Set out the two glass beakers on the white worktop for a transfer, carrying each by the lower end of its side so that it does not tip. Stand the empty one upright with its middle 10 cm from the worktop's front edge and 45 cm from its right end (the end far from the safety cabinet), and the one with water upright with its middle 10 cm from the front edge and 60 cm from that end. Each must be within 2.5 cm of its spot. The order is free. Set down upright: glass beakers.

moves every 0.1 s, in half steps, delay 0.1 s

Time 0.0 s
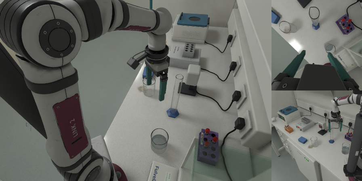C547 R511605344500600500542500409080

hold
R498502504502502499500
R497506512502504496500
R493514525504506489500
R489522538505510484500
R483526547507514480500
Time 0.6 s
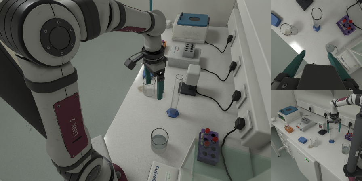C547 R510607347506600502539500408080

R480528554511516477500
R482530556511516477500
R483530555509516476500
R482528553508514477500
R480528554508514477500
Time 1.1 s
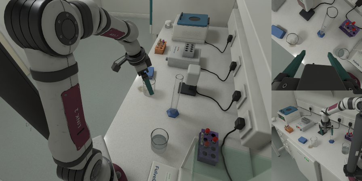C547 R505615362528596506525499403080

R480530557508516474500
R479532563507518472500
R478534564506518471500
R478536564505520469500
R478534564503520468500
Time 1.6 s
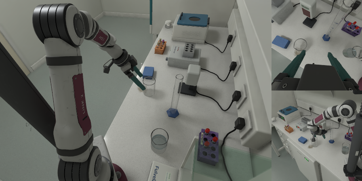C547 R500623378551586504509499400080

R478534564502518469500
R478534564502518469500
R478532564500518470500
R478530558499516471500
R481528551498514474500
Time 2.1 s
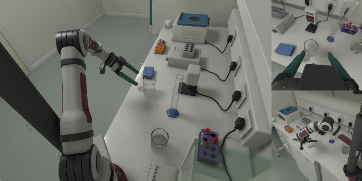C547 R493633396575566491489499401080

R486522538500512480500
R491514524500506487500
R494506512500502493500
R499502506
R501502502
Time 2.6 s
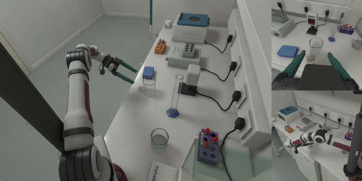C547 R490636402581557486483500401080

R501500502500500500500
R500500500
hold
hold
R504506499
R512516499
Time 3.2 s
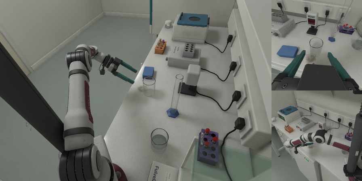C547 R490636402581557486483500401080

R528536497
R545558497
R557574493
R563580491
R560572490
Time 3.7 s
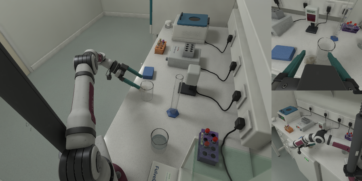C547 R501650400581557485482500402080

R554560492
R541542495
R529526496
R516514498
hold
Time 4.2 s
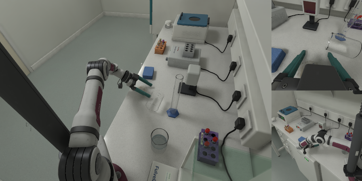C547 R512662399581557486483500402080

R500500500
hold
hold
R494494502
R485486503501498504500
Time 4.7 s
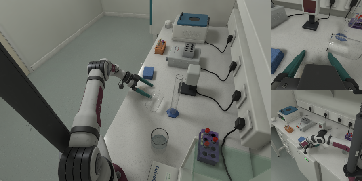C547 R513663399581557486483500401080

R478476501503492510500
R473466497503484518500
R475464493501480524500
R482466489500478527500
R488472487500478530500
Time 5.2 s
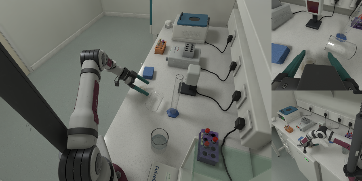C547 R507655398573569497496500400080

R492476486498478531500
R494478485498476531500
R497480482497476530500
R500482483494476529500
R500484483493476530500
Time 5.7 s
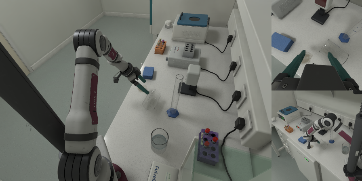C547 R505649394550586510518500402080

R500488480491478529500
R500490480490478527500
R501490482489478526500
R503490480489478526500
R503492480487478527500
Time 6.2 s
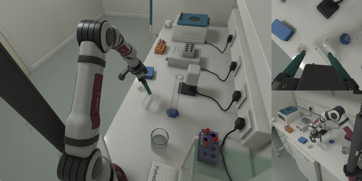C547 R505646389527596511537500407080

R502492479487476527500
R503492478485476526500
R505494476483476525500
R504496475483474525500
R505496476482474523500
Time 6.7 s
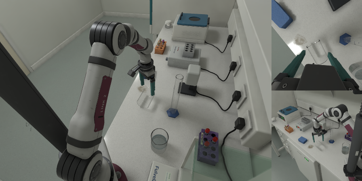C547 R506644384502600501555500417080

R507498475479476523500
R507498475479476523500
R507498475478474521500
R508500474477474519500
R508502474476476518500
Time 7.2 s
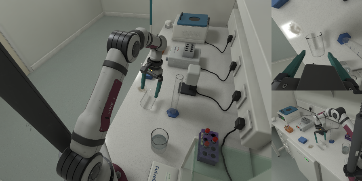C547 R508643377482597482573500432080

R508504474476476518500
R509504476475476516500
R511504477475478516500
R507506482480482513500
R503506488488488507500
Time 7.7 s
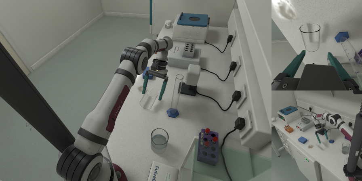C547 R511643371474586456587500450080

R500502493492494503500
R500500497
hold
R502500499500498500500
hold
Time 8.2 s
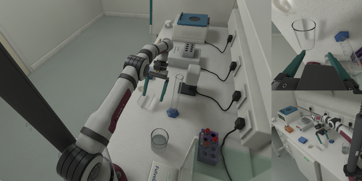C547 R511644369474582449589500455080

hold
hold
hold
R488502504
R476504508
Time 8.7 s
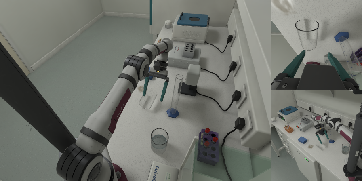C547 R511644369474582449590500456080

R465510513
R459518515500498500500
R466538511
R479556505
R490560503
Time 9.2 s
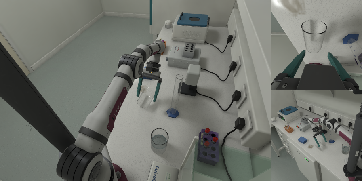C547 R502650372475582448590500457080

R497554502
R500540500
R500526500
R501514502
hold
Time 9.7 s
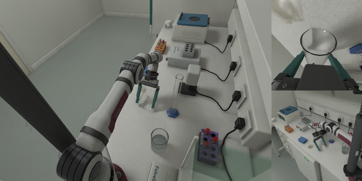C547 R501661372475582448590500457080

hold
hold
R500500500500500500460
R500500500500500500460
R500500500500500500460
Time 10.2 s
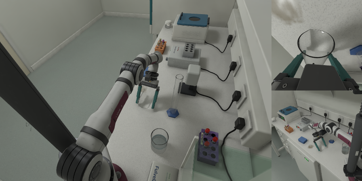C547 R501662372475582449590500456073

R500500500500500500460
R500500500500500500490
R500500500500500500490
R500496500500500500490
R500490500
R500480500
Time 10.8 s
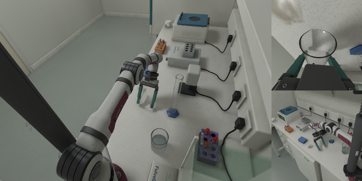C547 R501661372475582449590500456069

R500470500
R500468500
R500474500
R500484500
hold
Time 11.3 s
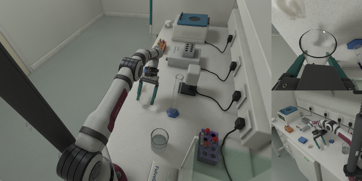C547 R501655372475582449590500456069

hold
hold
R499500498502504499500
R496498498505508496500
R494498495511514494500
R492498493516522491500
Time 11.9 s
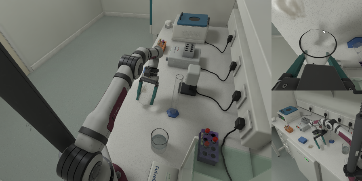C547 R501654372474584452588500453069

R490496493519528489500
R490496493518530487500
R491496492518530487500
R493496490518530484500
R493496490517530483500
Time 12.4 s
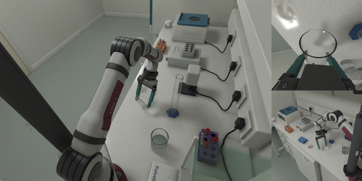C547 R498654369475593473573500431069

R494498492514528482500
R494500492514528482500
R493498490513530480500
R494498489513530480500
R496498488512530479500
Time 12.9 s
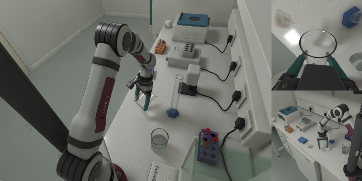C547 R496654366489599494549500413069

R496498488509530478500
R495500486509528478500
R495500486506528478500
R496500488505526479500
R496500488504524482500
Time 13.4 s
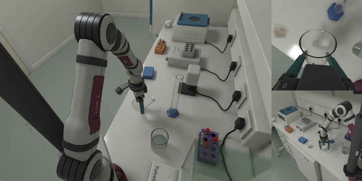C547 R495653363507600502526500404069

R496500488503524483500
R496498488501524482500
R498500487501524482500
R497500485502526479500
R495500484501528477500
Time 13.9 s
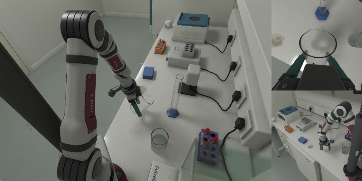C547 R494654360526597500502500400069

R495500484499530476500
R497500482498530477500
R496500481496530478500
R495502479495532476500
R493502480493530478500
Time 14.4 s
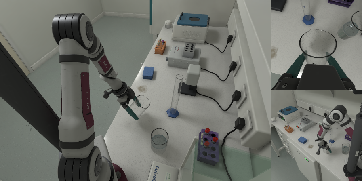C547 R493654355545588488474500403069

R493502480493530478500
R492504476491530477500
R492504476489530478500
R492504479487530480500
R490506480487530480500
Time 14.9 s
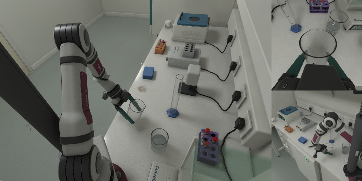C547 R491655349555577469451500413069

R489508478487530482500
R491510477487528482500
R489514478485528483500
R489520481487526485500
R492524486490520490500
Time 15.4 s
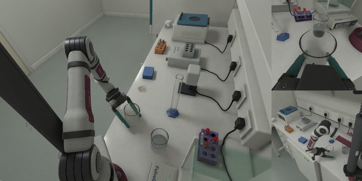C547 R488658343555560442428500431069

R497526492494512495500
R500520497497506500500
R500512500
R500506500
hold
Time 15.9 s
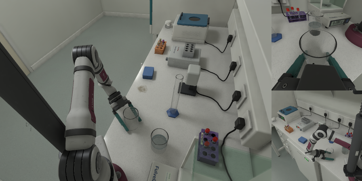C547 R488663342553557437424500436069

hold
hold
R500500500500500500511
hold
hold
hold
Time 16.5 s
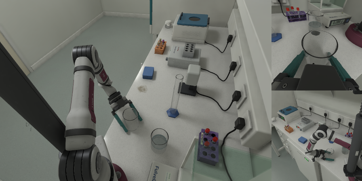C547 R488663342553558437424500435080

R496496505
R490488513
R479476525
R465462541
R456452552
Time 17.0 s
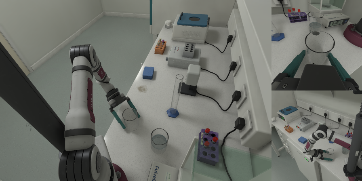C547 R484659346553558437424500435080

R453448557
R458450548500504500500
R474452532500506500500
R494450512503512500500
R515444494505518504500
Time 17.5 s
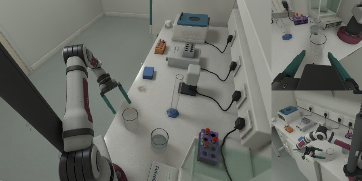C547 R475644358549559436421500439080

R537442475505524504500
R555448460505528504500
R569460449508530504500
R576472444508528504500
R580484443507526502500
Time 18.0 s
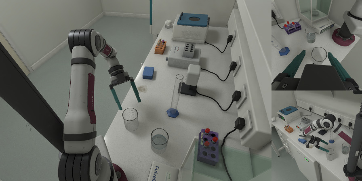C547 R488632349531565431409500458080

R582496442506526501500
R577502446506524501500
R570506453506520501500
R554508465504514499500
R533506478502510499500
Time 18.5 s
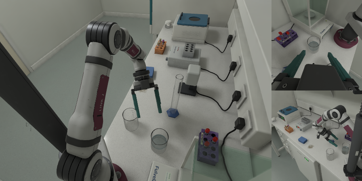C547 R507632335514570430402499479080

R518504487502504499500
R510502493
R504500499500500500500
hold
R500500500
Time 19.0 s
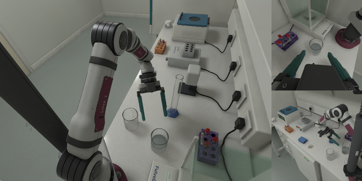C547 R511633333512571430402500483080

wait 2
R502512493
R504528485
R507552472
R510572463
R511584454
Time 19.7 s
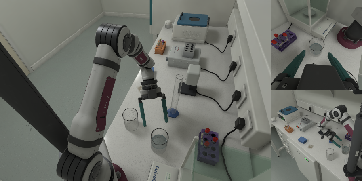C547 R512643327512570430402499483080

R512586449
R510578450
R509562458
R506542471
R503524480
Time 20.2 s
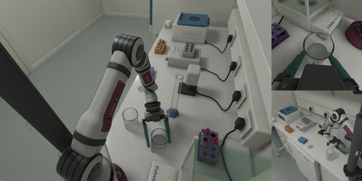C547 R515661316512570430401499483080

R501510492
hold
hold
R500500500500500500460
R500500500500500500460
R500500500500500500460
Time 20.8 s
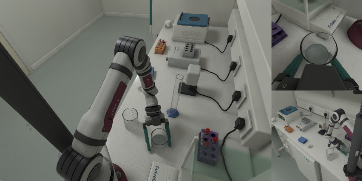C547 R515663314512571430402500483080

R500500500500500500460
R500500500500500500490
R500500500500500500490
R500498500500500500490
R500494500
R500486500
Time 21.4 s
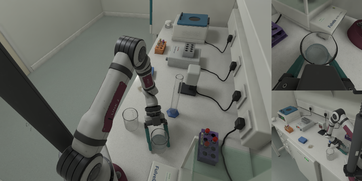C547 R515663314512571430402500483068

R500476500
R501468502
R500472500
R500480500
hold
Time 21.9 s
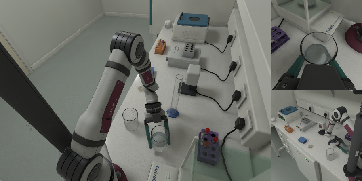C547 R515656314512571430402500483068

R500496500
hold
hold
R502498506500498500500
R503494515500494500500
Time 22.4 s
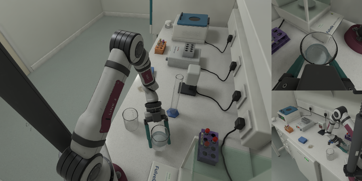C547 R515656314512571430402500482068

R507490530500490500500
R511488542500486500500
R513488555500480500500
R510486567502472499500
R507486580502468499500
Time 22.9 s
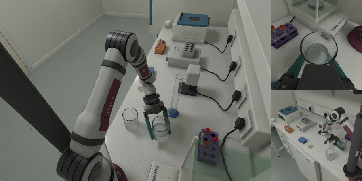C547 R518653325521571433405500469068

R503488588500464500500
R498494588500464500500
R491496589500462500500
R484500586500462500500
R479504585502462499500
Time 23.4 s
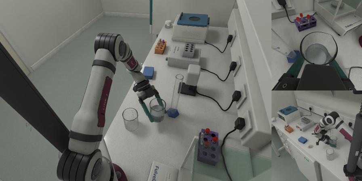C547 R517651348543570443420500440068

R475508583503462500500
R469512583501462502500
R463518577501464502500
R462522570500468500500
R466524558500472500500
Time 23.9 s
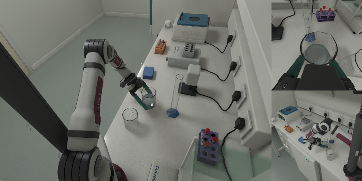C547 R509654369559570460444500417068

R469528545501478502500
R477528527501486502500
R486526515501492502500
R493522508
R497514502502498499500
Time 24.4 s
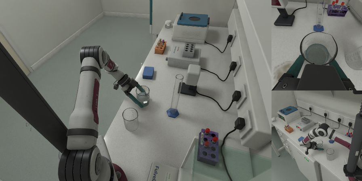C547 R503661378564571469457500410068

R500506500
R500502500
hold
hold
R500500500500500500512
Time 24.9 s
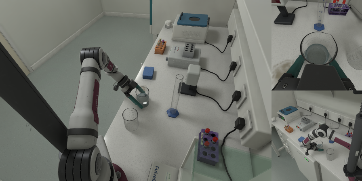C547 R502663378564570470458500409068

hold
hold
hold
R497496502
R489488506
